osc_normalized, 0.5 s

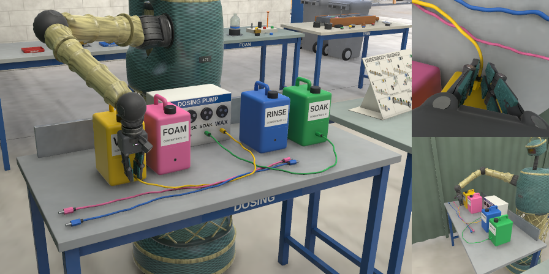R 703 -569 62, -16 5 -99, -5 -100 -4, 16. Base. Camera 2030 -1114 719, -80 49 -35, 52 85 1

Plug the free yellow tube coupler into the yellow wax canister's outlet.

[-0.017, 0.013, 0.000, -0.089, 0.024, 0.007, 0.99, 0.000, 0.000, 0.002]
